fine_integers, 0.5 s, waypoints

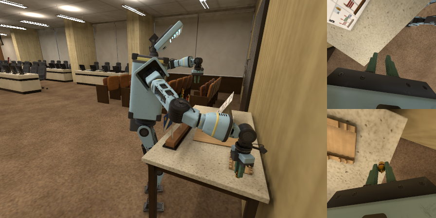R 407 -651 62, 1 0 -100, 2 -100 0, 20. L 450 356 352, 0 0 -100, -100 -3 0, 24. Base. Camera 5 -1234 568, 6 95 -31, 100 -6 2
40706,-65124,6163,31368,358,192,1979,44976,35650,35189,-22481,21879,-15,2370,0,0,0

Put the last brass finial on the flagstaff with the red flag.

40528,-63895,7833,31344,1859,160,1695,45000,35651,35155,-22484,21881,-8,2370,-8,9,-1
